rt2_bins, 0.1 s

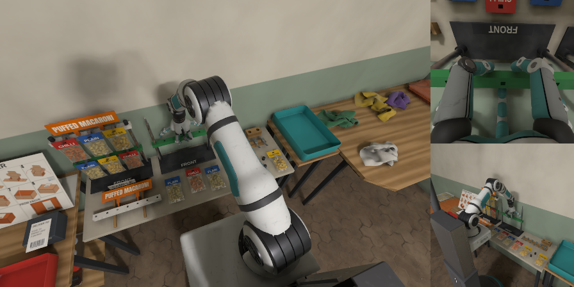R 715 106 188, 10 0 -99, 79 60 8, 101, tips 0 -37 147, 36 -11 147, 69 95 130, -13 18 147, -112 -36 129. Base. Camera 14 163 1007, 57 -20 -79, -33 -94 0

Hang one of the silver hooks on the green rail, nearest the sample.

0 126 128 137 128 128 128 111 128 132 128 178 111 122 114 108 141 126 131 128 128 128 128 128 128 128
